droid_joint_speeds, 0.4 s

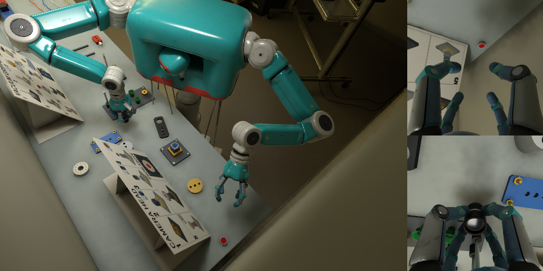R joints 83 56 -106 140 -115 66 -6, 260 -200 58, 1 0 -100, 36 -93 1, 28, tips 0 -21 122, 20 0 123, 0 20 122, -20 0 122. L joints 32 60 -30 126 37 -85 8, 489 320 161, 65 6 -76, -55 73 -41, 60, tips 0 37 123, 37 0 123, 0 -37 123, -37 0 123. Torso joints 508. Base. Camera 797 275 920, -55 -12 -83, -32 94 8

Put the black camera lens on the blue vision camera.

[0.16, -0.06, 0.15, -0.04, 0.29, 0.05, -0.03, 0.90, 0.000, 0.013, -0.008, -0.015, 0.000, -0.011, 0.000, -0.015, -0.009, 0.015, 0.000, -0.013, 0.00, 0.00, 0.00, 0.00, 0.00, -0.01, 0.00, 0.52, 0.000, 0.000, 0.000, 0.000, 0.000, 0.000, 0.000, 0.000, 0.000, 0.000, 0.000, 0.000, 0.000, 0.000, 0.000, 0.000]
